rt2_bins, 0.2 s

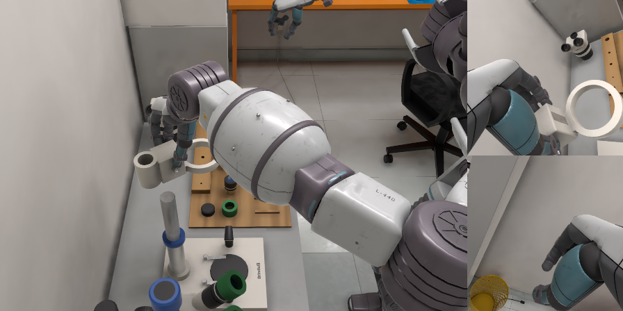R 442 -600 1053, 18 -3 -98, 97 -17 18, 15, tips 22 33 154, 23 83 155, 9 55 93. L 749 154 1207, 17 10 -98, -50 86 0, 46, tips 22 -24 153, 34 -90 154, 9 -90 155. Base. Camera 618 868 1893, 0 -71 -70, -100 1 0

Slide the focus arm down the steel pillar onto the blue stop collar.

0 128 128 128 128 128 128 223 128 128 128 128 128 128 128 128 128 110 153 153 128 127 99 189 128 128 128 128 128 128 128 128 128 128 128 128
